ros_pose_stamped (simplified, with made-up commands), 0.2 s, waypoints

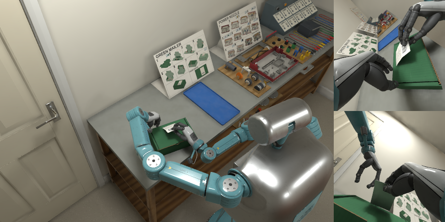R 539 132 146, 90 24 -36, 39 -11 91, 0, tips 16 41 124, 21 51 125, 4 52 126. L 622 208 133, 0 0 -100, -29 96 0, 35, tips 15 -22 125, 21 -71 126, 4 -72 125. Base. Camera -138 692 1336, 51 -39 -76, -60 -80 0
right_pose: {position: {x: 0.5389, y: 0.1320, z: 0.1456}, orientation: {x: 0.568, y: 0.597, z: 0.483, w: 0.295}}
right_gripper: {position: 0.0000}
right_thumb: {thumb_x: 0.0158, thumb_y: 0.0409, thumb_z: 0.1237}
right_index: {index_x: 0.0215, index_y: 0.0512, index_z: 0.1249}
right_middle: {middle_x: 0.0038, middle_y: 0.0523, middle_z: 0.1255}
left_pose: {position: {x: 0.6216, y: 0.2084, z: 0.1330}, orientation: {x: -0.144, y: 0.990, z: 0.000, w: 0.000}}
left_gripper: {position: 0.0346}
left_thumb: {thumb_x: 0.0151, thumb_y: -0.0221, thumb_z: 0.1246}
left_index: {index_x: 0.0212, index_y: -0.0713, index_z: 0.1256}
left_middle: {middle_x: 0.0043, middle_y: -0.0723, middle_z: 0.1251}
base: {forward: 0.0000, left: 0.0000, turn_left: 0.000}

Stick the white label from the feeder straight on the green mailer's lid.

right_pose: {position: {x: 0.5396, y: 0.1325, z: 0.1407}, orientation: {x: 0.571, y: 0.593, z: 0.480, w: 0.303}}
right_thumb: {thumb_x: 0.0179, thumb_y: 0.0529, thumb_z: 0.1191}
right_index: {index_x: 0.0204, index_y: 0.0426, index_z: 0.1212}
right_middle: {middle_x: 0.0043, middle_y: 0.0492, middle_z: 0.1243}
left_pose: {position: {x: 0.6216, y: 0.2084, z: 0.1327}, orientation: {x: -0.144, y: 0.990, z: 0.000, w: 0.000}}
left_gripper: {position: 0.0348}
left_thumb: {thumb_x: 0.0153, thumb_y: -0.0218, thumb_z: 0.1247}
left_index: {index_x: 0.0212, index_y: -0.0711, index_z: 0.1253}
left_middle: {middle_x: 0.0043, middle_y: -0.0723, middle_z: 0.1245}
base: {forward: 0.0000, left: -0.0001, turn_left: 0.000}
